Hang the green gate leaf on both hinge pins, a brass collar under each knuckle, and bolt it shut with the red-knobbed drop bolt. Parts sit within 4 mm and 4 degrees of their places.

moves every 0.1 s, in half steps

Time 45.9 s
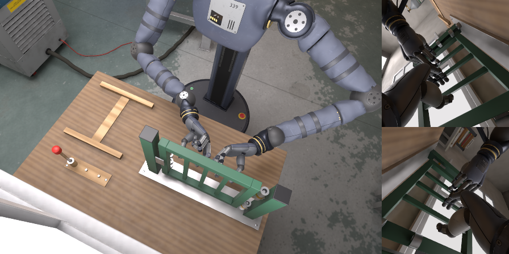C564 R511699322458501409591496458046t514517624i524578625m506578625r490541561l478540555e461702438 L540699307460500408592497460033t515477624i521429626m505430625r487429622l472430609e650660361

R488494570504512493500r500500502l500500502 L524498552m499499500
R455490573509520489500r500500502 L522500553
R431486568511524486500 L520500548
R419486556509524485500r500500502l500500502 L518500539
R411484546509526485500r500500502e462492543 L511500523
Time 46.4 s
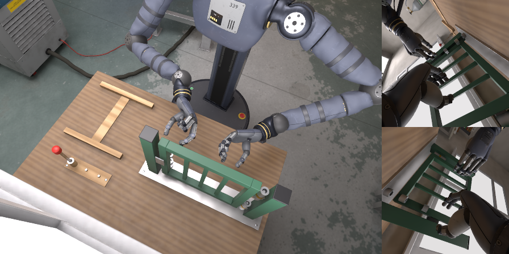C564 R496697339443513419581491442049t514515624i524579626m506579625r490541564l478540558e454704451 L546699320460500408592497460034t515478624i521429626m504429625r487428622l472426609e655655365

R408484540512528484500
R406482531514530481500r500499501l501500501
R405480522515532479500r500499501
R401476505517532480500
R400476488517532480500
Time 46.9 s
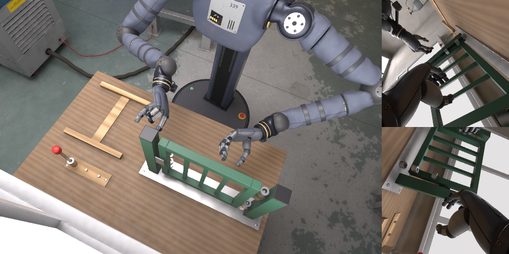C564 R469692346428535440560488421049t514515624i524579626m506579625r490540566l479539559e446699456 L546698320460500408592497460034t515478624i521429626m504429625r487428622l472426609e655655365

R402476473516530482500
R404476465515526483500
R404478462516524486500e478458456
R404480462514522485500
R403480459513522487500
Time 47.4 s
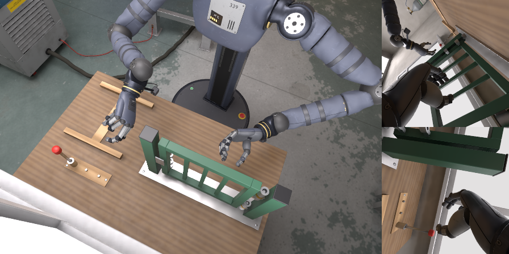C564 R443687337423553464538493408049t514515624i524579626m506579625r490540566l479539559e440690445 L546699320460500408592497460034t515478624i521429626m504429625r487428622l472426609e655655365

R404484458512520488500
R406490459512520488500
R405496460509518489500
R413508466508514491500
R424520475507510493500
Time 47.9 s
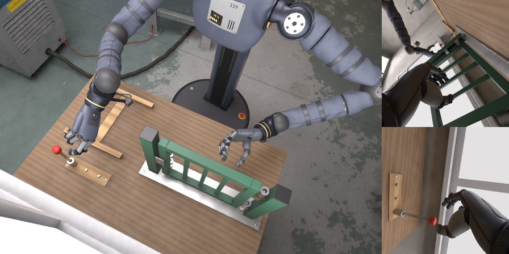C564 R418687327425564483522499402049t514515624i524579626m506579625r490540566l479539559e439680434 L546699320460500408592497460034t515478624i521429626m504429625r487428622l472426609e655655365

R444526484504506498500
R463526491500502500500
R483516497
hold
R500500500
hold
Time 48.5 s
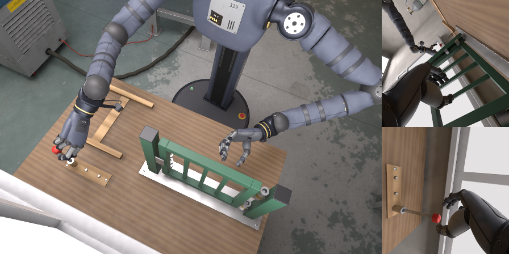C564 R411691326425564485520500402049t514515624i524579626m506579625r490540566l479539559e439679433 L546699320460500408592497460034t515478624i521429626m504429625r487428622l472426609e655655365

R497502501t501504500i500496500m500496500
R487514499t501505500i500495500m500495500
R477526495i500494500m500495500
R471528494t500504500i500494500m500495500
R474524493t500504500i500494500m500495500
